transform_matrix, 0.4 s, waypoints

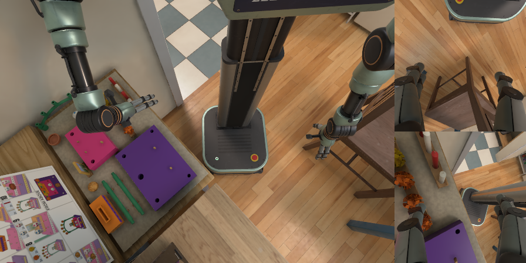R 70 -422 889, -49 15 -86, -35 87 35, 126, tips 0 -75 146, 12 74 147, -12 74 147. L 143 333 625, -3 12 -99, -100 1 4, 126, tips 0 75 145, 12 -74 147, -12 -74 147. Base. Camera 386 -156 1592, -30 -6 -95, 1 100 -7
right matrix: -0.799 -0.347 -0.492 0.070 -0.469 0.871 0.146 -0.422 0.378 0.347 -0.858 0.889; gripper: 0.126; thumb: 0.000 -0.075 0.146; index: 0.012 0.074 0.147; middle: -0.012 0.074 0.147
left matrix: -0.014 -0.999 -0.035 0.143 -0.992 0.009 0.124 0.333 -0.124 0.036 -0.992 0.625; gripper: 0.126; thumb: 0.000 0.075 0.145; index: 0.012 -0.074 0.147; middle: -0.012 -0.074 0.147
base: 0.000 0.000 0.000

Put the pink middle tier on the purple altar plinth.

right matrix: -0.778 -0.508 -0.370 0.140 -0.562 0.826 0.048 -0.552 0.281 0.245 -0.928 0.879
left matrix: -0.014 -0.999 -0.034 0.143 -0.992 0.009 0.123 0.333 -0.123 0.035 -0.992 0.625
